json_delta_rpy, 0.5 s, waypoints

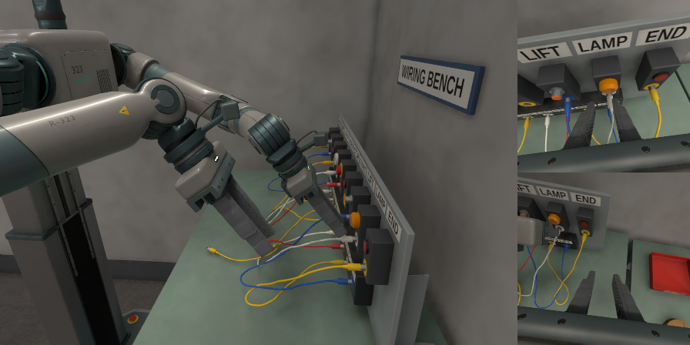R 613 -369 312, 57 3 -82, 4 -100 0, 35. L 757 -172 220, 59 1 -81, 2 -100 0, 34. Base. Camera 667 -794 607, -13 91 -38, 99 12 -3

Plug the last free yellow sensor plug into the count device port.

{"right": {"position": {"x": -50.7, "y": 102.0, "z": -42.3}, "rotation": {"roll": -0.1, "pitch": 0.0, "yaw": 34.6}}, "left": {"position": {"x": -62.2, "y": 187.3, "z": 53.9}, "rotation": {"roll": -0.1, "pitch": 0.6, "yaw": -0.2}}, "base": {"forward": 0.1, "left": 0.0, "turn_left": 0.0}}
